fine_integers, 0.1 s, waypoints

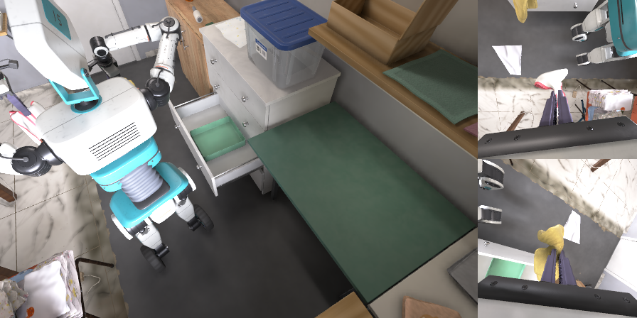R 448 -181 627, 34 1 -94, 94 4 34, 7. L 406 191 725, 1 0 -100, -100 10 -1, 5. Base. Camera -786 60 1452, 45 -37 -81, -68 -73 -4
44842,-18105,62662,19955,20720,3642,746,40589,19055,72506,-21060,23249,-52,473,0,0,0

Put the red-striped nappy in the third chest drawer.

44851,-18101,62687,20006,20779,3565,536,40550,19118,72521,-21051,23258,-54,0,6287,-254,-627
